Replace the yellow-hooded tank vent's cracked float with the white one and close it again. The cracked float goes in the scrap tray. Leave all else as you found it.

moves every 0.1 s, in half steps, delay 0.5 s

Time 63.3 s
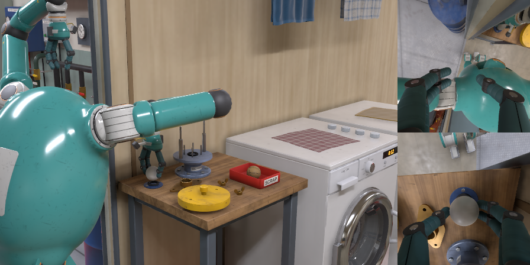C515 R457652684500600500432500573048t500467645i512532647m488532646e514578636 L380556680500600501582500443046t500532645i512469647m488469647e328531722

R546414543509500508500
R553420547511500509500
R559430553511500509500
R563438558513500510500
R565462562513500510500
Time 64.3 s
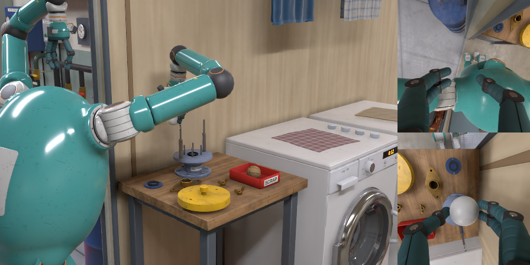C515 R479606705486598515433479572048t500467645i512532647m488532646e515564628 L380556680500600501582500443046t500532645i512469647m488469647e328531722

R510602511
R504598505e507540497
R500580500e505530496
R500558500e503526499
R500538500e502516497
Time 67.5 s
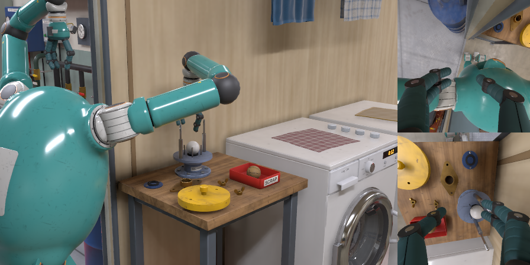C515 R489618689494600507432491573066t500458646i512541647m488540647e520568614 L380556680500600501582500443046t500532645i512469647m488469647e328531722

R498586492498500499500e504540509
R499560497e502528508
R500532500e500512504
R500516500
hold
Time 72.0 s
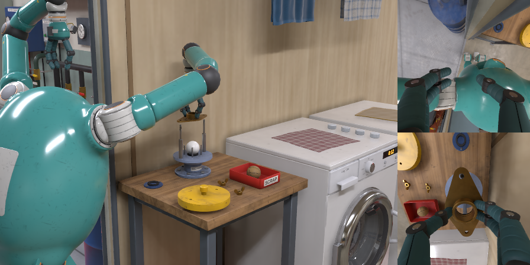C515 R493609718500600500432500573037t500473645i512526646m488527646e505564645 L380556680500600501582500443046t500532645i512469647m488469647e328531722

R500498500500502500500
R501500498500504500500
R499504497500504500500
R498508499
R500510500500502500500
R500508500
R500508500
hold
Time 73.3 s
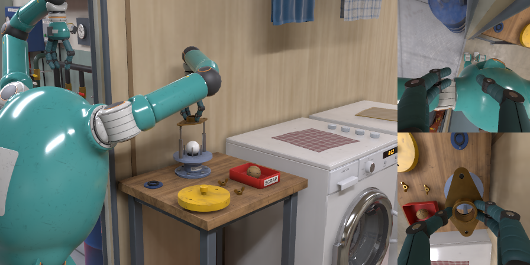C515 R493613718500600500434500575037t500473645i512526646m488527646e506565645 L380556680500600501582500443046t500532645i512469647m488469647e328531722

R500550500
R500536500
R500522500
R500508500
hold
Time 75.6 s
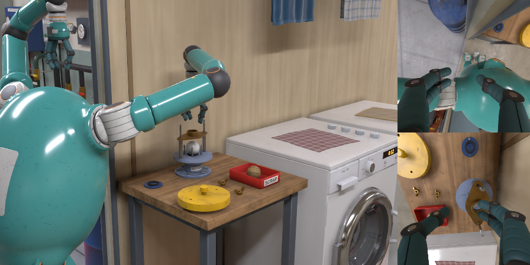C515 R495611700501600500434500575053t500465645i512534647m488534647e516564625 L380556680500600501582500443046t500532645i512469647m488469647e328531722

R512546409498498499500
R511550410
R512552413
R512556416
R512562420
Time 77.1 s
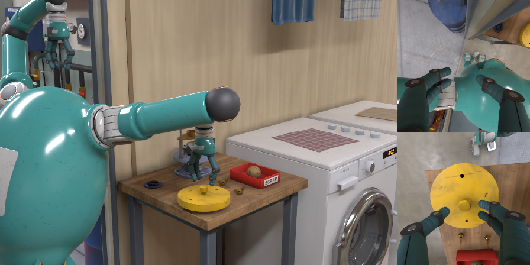C515 R504647638500600500432500574053t500465645i512534647m488534647e515568568 L380556680500600501582500443046t500532645i512469647m488469647e328531722

R500534504502492501500t500512500i500488500m500488500
R499538502i500488500m500488500
R500532500t500511500i500488500m500488500
R500518500t500511500i500488500m500488500
Ri500492500m500492500
Rt500507498i500495498m500494498
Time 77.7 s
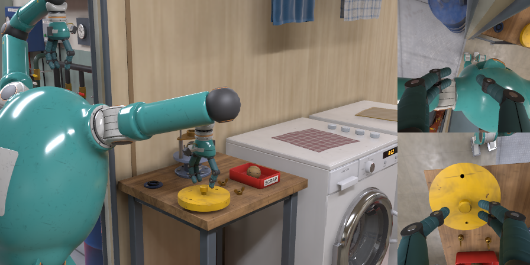C515 R503650639500600500431500572047t500468645i512532647m488531647e516569569 L380556680500600501582500443046t500532645i512469647m488469647e328531722

Rt500518491i500488494m500485493
Rt500528484i500479490m500477489
Rm500477489
Rt500528485i500478491m500475489
hold
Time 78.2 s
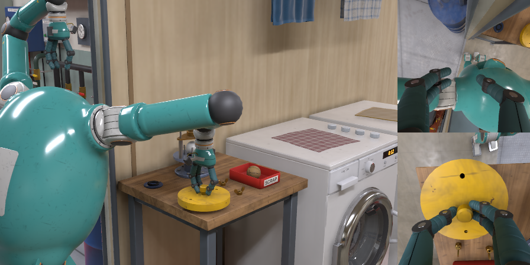C515 R503655639500600500430500571020t500481646i512517647m488519648e517570570 L380556680500600501582500443046t500532645i512469647m488469647e328531722

Ri500478490
R500496500
hold
hold
hold
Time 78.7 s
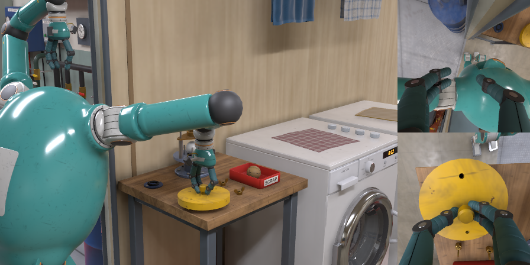C515 R503656639500600500430500571016t500484644i512516646m488517646e517570570 L380556680500600501582500443046t500532645i512469647m488469647e328531722

R499474502
R500446504
R498422515
R496408528
R493406545e509488534
R492412559e516490554
R491420567t500526486m500474488e518492570
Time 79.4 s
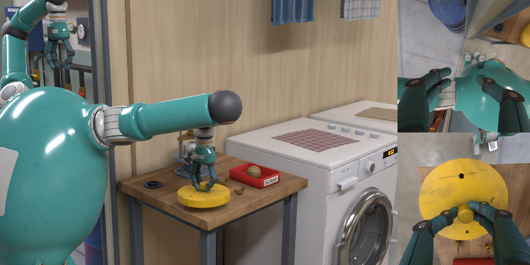C515 R504650639500600501430500571016t500484644i512516646m488517646e516569569 L380556680500600501582500443046t500532645i512469647m488469647e328531722

R491426572e517494579
R489430578500502500500e514490584
R487436581
R488440584
R488442587
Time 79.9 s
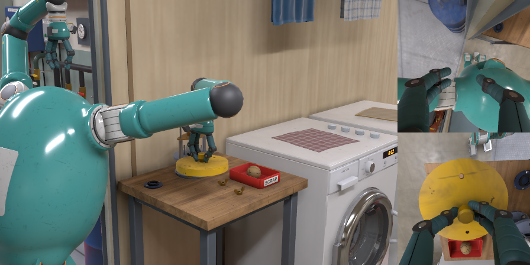C515 R502627652500600500430500571016t500484644i512515646m488517646e519566579 L380556680500600501582500443046t500532645i512469647m488469647e328531722

R489446590
R488450591500502500500
R487456593
R486460595e465482594
R486466598e457480591
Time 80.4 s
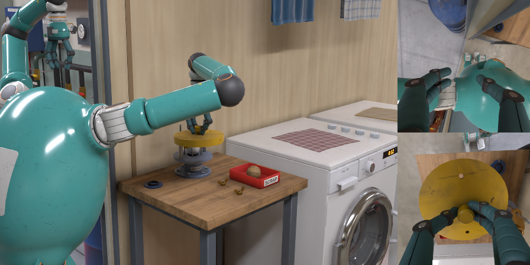C515 R499610675500600500431500572016t500484644i512515646m488517646e520563604 L380556680500600501582500443046t500532645i512469647m488469647e328531722

R488474599e452486588
R488488591503502499500
R490506576
R494518551
R497522524
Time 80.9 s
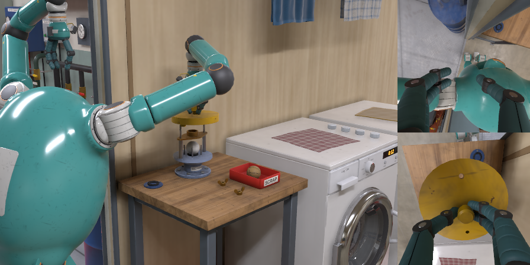C515 R495599700499600499431500573016t500484644i512515646m488517646e512559630 L380556680500600501582500443046t500532645i512469647m488469647e328531722

R501516506
hold
R500498500
hold
hold
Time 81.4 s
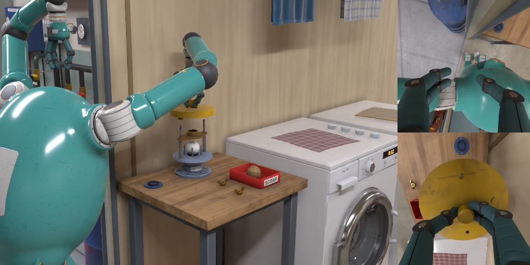C515 R493601718499600500432500573016t500484644i512515646m488517646e503560646 L380556680500600501582500443046t500532645i512469647m488469647e328531722

hold
hold
hold
R499498497
R499500497
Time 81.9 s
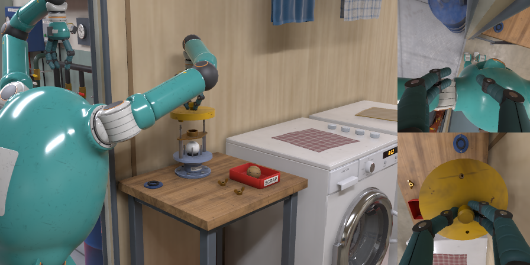C515 R493602718500600500432500573016t500484644i512515646m488517646e503561646 L380556680500600501582500443046t500532645i512469647m488469647e328531722

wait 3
R500500500502502501500
R501504498507506504500
R502508497508508503500t500526487m500473487
R501508498
R500508500
R498510499
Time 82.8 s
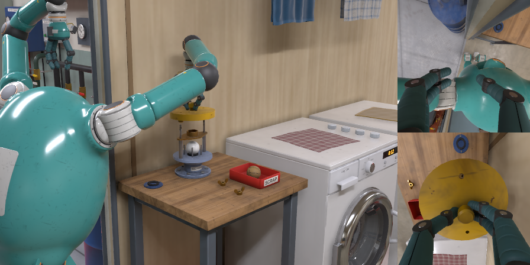C515 R493602718500600500432499573016t500484644i512515646m488517646e504561645 L380556680500600501582500443046t500532645i512469647m488469647e328531722

R498508499
hold
hold
R500496500
hold
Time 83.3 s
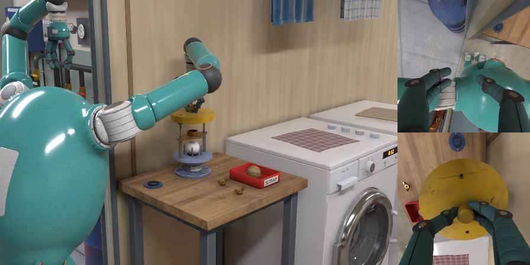C515 R493605717498600504435496576016t500484644i512515646m488517646e506563643 L380556680500600501582500443046t500532645i512469647m488469647e328531722

R500508500
R500528500
R500542500
R500546500e509516494
R500538500e507514497
R500524500e505512496
R500512500e502504497
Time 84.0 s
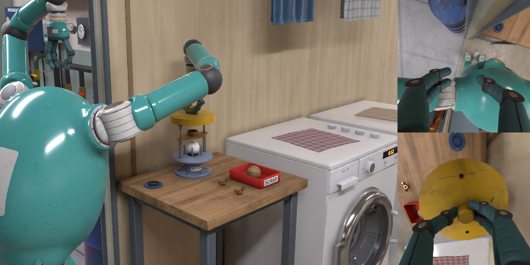C515 R493607717498600504435496576016t500484644i512515646m488517646e507565643 L380556680500600501582500443046t500532645i512469647m488469647e328531722

hold
hold
hold
Rt500520491i500484494m500479491
Rt500507497i500494498m500493497
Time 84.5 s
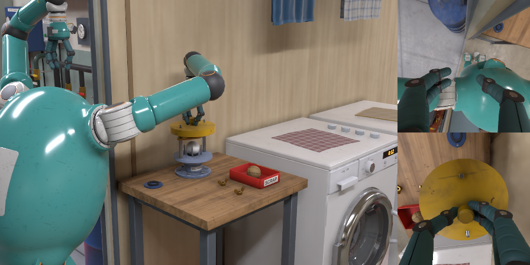C515 R493617717498600504435496576016t500484644i512515646m488517646e509568642 L380556680500600501582500443046t500532645i512469647m488469647e328531722

R498494499t500499500i500501500m500501500
R498488499t500498500i500502500m500502500
R500468500t500498500i500503500m500503500
R501446498t500497500i500504500m500504500
R510434487t500489500i500513500m500511500
R522432472t500489501
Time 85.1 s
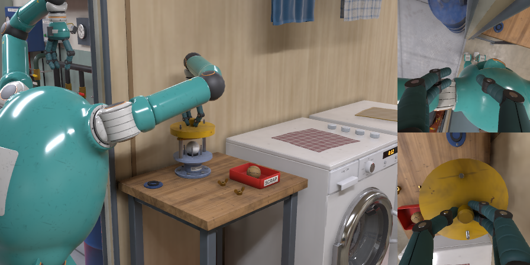C515 R493617717498600504435496576019t500482644i512516646m488518647e509568642 L380556680500600501582500443046t500532645i512469647m488469647e328531722

R541446450497498501500
R557470432t500496501e530484441
R565504422497498498500t500498500e536500426
R565532422497498498500e539516423
R557560432497498498500t500499500e535526428
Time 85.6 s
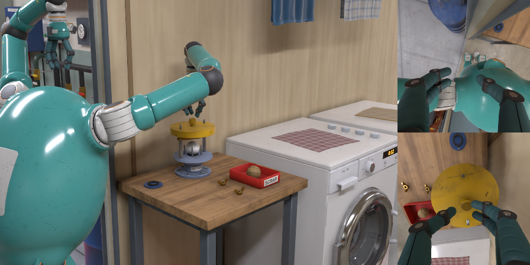C515 R496604715498600504435496576038t500473645i512527646m488528647e508562640 L380556680500600501582500443046t500532645i512469647m488469647e328531722

R549574441498498499500e528526433
R541590450
R534598460497498501500
R525600471498498499500
R521604478
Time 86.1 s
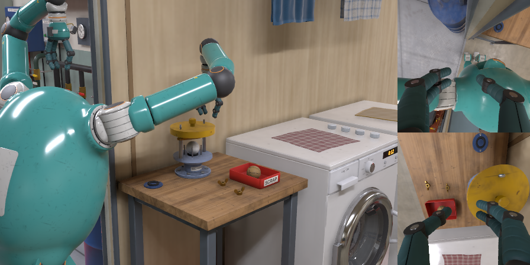C515 R512606695499600502433498575046t500468645i512531646m488531647e517564621 L380556680500600501582500443046t500532645i512469647m488469647e328531722

R515608483
R510608487e506534494
R507598493e503528502
R505582496
R501560498
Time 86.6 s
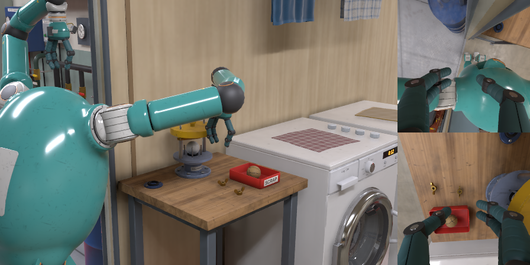C515 R520633685500600500432500573046t500468646i512531646m488531647e522574610 L380556680500600501582500443046t500532645i512469647m488469647e328531722

R500532500500500500500
R500512500
hold
hold
hold
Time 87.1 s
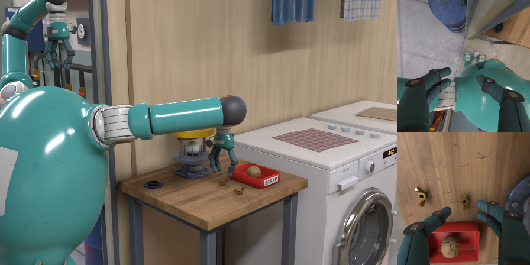C515 R522657683500600500432500573046t500468646i512531646m488531647e523582609 L380556680500600501582500443046t500532645i512469647m488469647e328531722

hold
R498514499t500508500i500492501m500491500
R497528498t500512500i500489500m500488500
R498534499t500512500i500488500m500488500
R500528500t500512500i500488500m500487500
R500516500t500505500i500495500m500495500
Rt500504499i500497499m500496499
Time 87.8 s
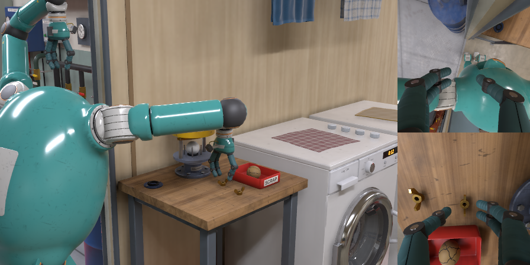C515 R522660682500600500432500573044t500469646i512530646m488530647e523583610 L380556680500600501582500443046t500532645i512469647m488469647e328531722

Rt500509497i500494498m500493498
Rt500513495i500491497m500490496
hold
Rm500490497
R500496500i500493498
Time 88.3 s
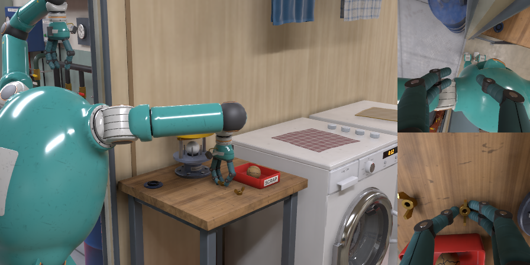C515 R521665682500600500432500573016t500483646i512516646m488516647e523586610 L380556680500600501582500443046t500532645i512469647m488469647e328531722

R500474500
R499446502t500506498i500495499m500493498
R498418503
R497402505
R495394511e494454506
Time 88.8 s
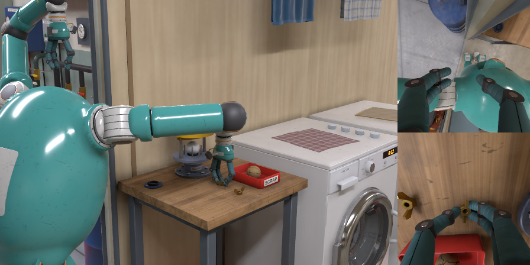C515 R521665682500600500432500573011t500486645i512514646m488514646e523586610 L380556680500600501582500443046t500532645i512469647m488469647e328531722

R494392517
R490394527498500499500t500508497i500495498m500493497
R486400534t500509496i500494497m500492496
R480404547t500510496i500493497m500491496
R479412557
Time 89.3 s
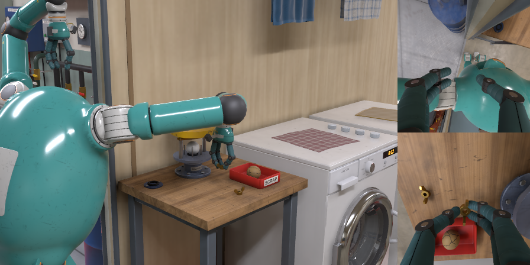C515 R521643684500600500432500573012t500486645i512514646m488514647e523577609 L380556680500600501582500443046t500532645i512469647m488469647e328531722

R473424570e469470577
R469440580e460470583
R466458592e449476593
R465478598
R464498595t500509497i500494498m500493498
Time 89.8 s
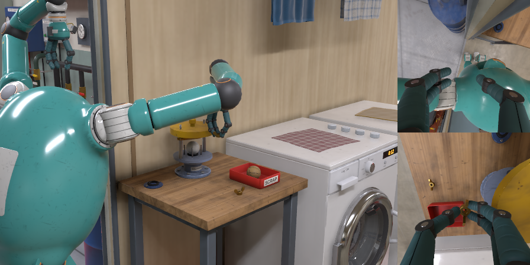C515 R517616695500600500432500573011t500486645i512513646m488514646e519568621 L380556680500600501582500443046t500532645i512469647m488469647e328531722

R468518586t500510496i500493497m500492497
R478526562
R489526536m500491497
R498516515
R501506503
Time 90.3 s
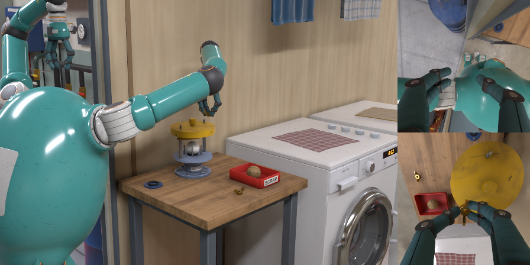C515 R508607719500600499432501573011t500486645i512513646m488514646e504564646 L380556680500600501582500443046t500532645i512469647m488469647e328531722

hold
hold
hold
hold
hold
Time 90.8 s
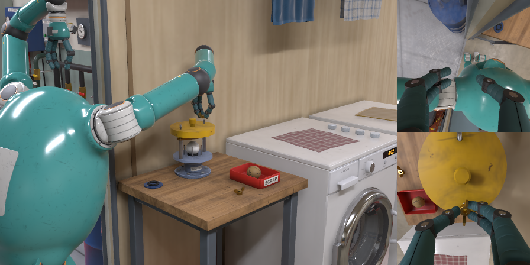C515 R504612728500600499432501573011t500486645i512513646m488514646e497567655 L380556680500600501582500443046t500532645i512469647m488469647e328531722

R500504500
R500508500
R500508500
R500508500
R500510500
R500510500
R500510500t500507498i500496499m500494498
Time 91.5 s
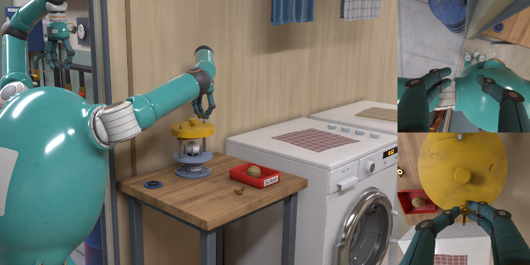C515 R504613728500600500432501573011t500486645i512513646m488514646e498567655 L380556680500600501582500443046t500532645i512469647m488469647e328531722

R500508500
R498506499
Rt500507497i500495498
hold
R498500499t500508497i500494498
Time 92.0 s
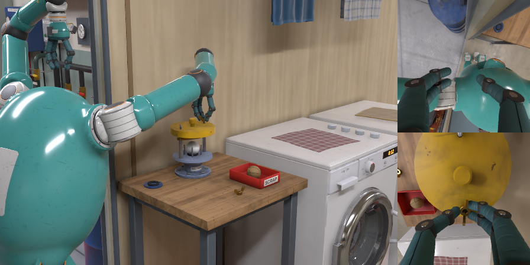C515 R504616728500600500432501574011t500486645i512513646m488514646e498569655 L380556680500600501582500443046t500532645i512469647m488469647e328531722

Rt500509496m500492497
Rt500505498i500497499m500496499
R498498499t500499500i500501500m500500501
R498496499t500498500i500502500m500502500
R498496499t500497500i500503500m500503500
R496494500t500497500i500504500m500504499
R489492503502498501500t500492500i500508500m500508499
R482494503t500486500i500515501m500514500
R477496500502500501500i500512501
